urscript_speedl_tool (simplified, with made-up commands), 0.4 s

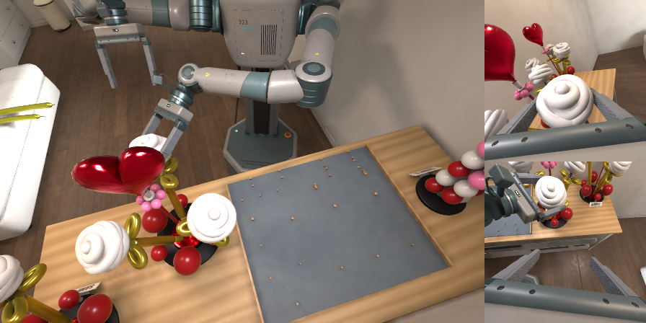R -390 486 618, 2 87 -50, -100 0 -3, 128. L -307 538 363, -52 40 -76, -70 32 64, 118. Base. Camera 882, -5 85 52, 100 6 0

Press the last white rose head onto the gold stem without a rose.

right: speedl(in_tool([0.000, 0.000, 0.000, 0.00, 0.00, 0.00]), a=5)
right: rq_move(0)
left: speedl(in_tool([-0.030, -0.001, 0.023, 0.00, 0.00, 0.00]), a=5)
left: rq_move(33)
set_base([0.000, 0.000, 0.000])
